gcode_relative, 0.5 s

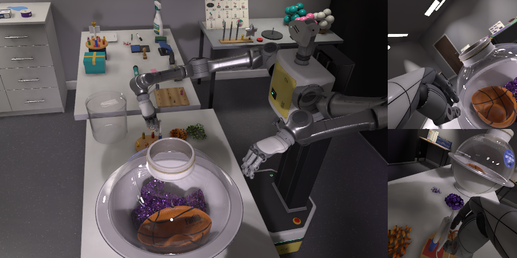R 732 -92 117, -21 3 -98, -4 100 4, 15, tips 15 30 134, 16 74 135, 7 47 72, -11 45 66. L 505 552 397, 39 15 -91, -85 -31 -42, 8, tips 17 -38 134, 25 -62 136, 7 -63 135, -12 -64 131. Base. Camera 908 1290 1204, -21 -76 -62, -97 23 5

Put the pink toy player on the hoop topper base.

T1 G91 G1 X-3.4 Y-6.7 Z64.9 A-0.3 B0.1 C-1.8 S15.6
T1 M100 (thumb) 0.0 -0.1 0.1
T1 M100 (index) -0.6 -1.0 0.1
T1 M100 (middle) -0.3 0.3 5.4
T1 M100 (ring) 0.0 -1.3 3.3
T2 G91 G1 X0.0 Y0.0 Z0.0 A0.0 B0.0 C0.0 S8.2
